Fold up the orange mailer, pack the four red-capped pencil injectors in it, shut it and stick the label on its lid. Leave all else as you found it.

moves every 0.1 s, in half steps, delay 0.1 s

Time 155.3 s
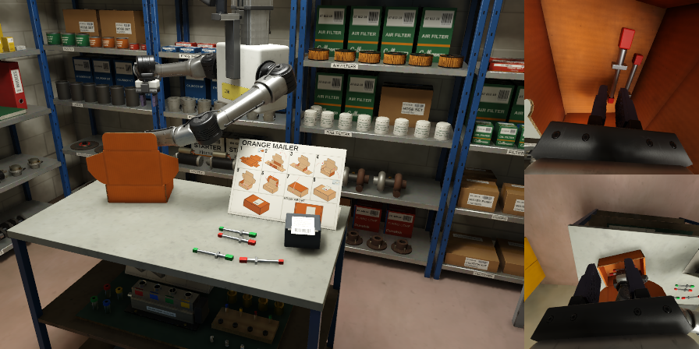C523 R376610700500600500600500496040e354584776 L376676635500599488503488401017e451609615

L557434517514504498500
L584452504506504499500
L601464497503506500500
L610472496501508498500
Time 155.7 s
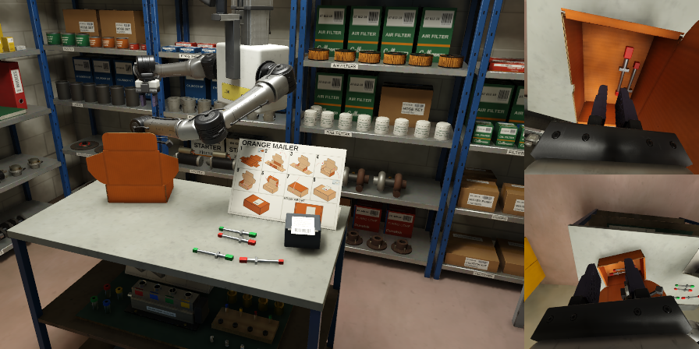C523 R376610700500600500600500496040e354584776 L389660639499600499500499400017e463605598

L611474494501508498500e573490437
L609472493501506498500e573486442
L609472490501506498500
L603476481501508498500
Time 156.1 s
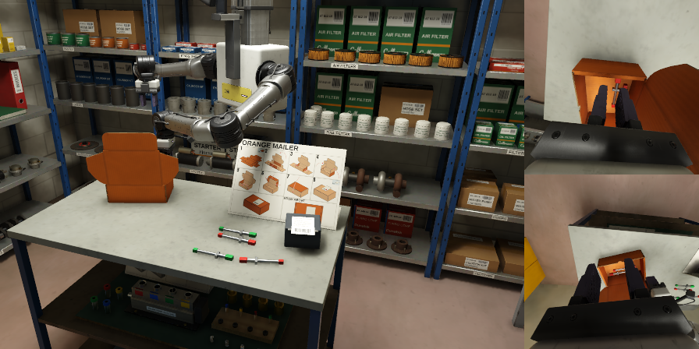C523 R376610700500600500600500496040e354584776 L409654638499600500495500400017e475603588

L597480469500508497500
L590486452500506497500
L584490440500506500500
L578496428500508500500
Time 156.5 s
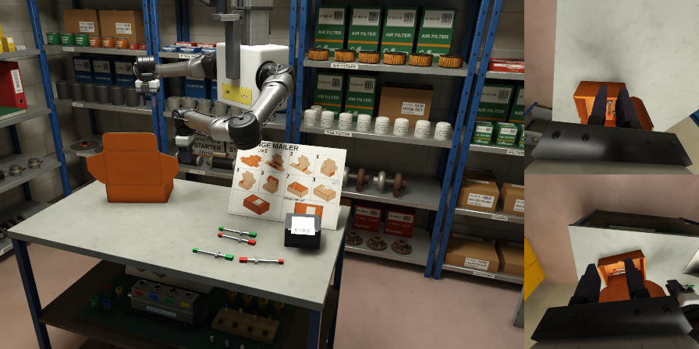C523 R376610700500600500600500496040e354584776 L429650631500600500490500400017e492601579

L573498417501508498500e607470469
L568500411501506498500e607468476
L566500410498506499500e606470484
L568502411498508499500e603470491
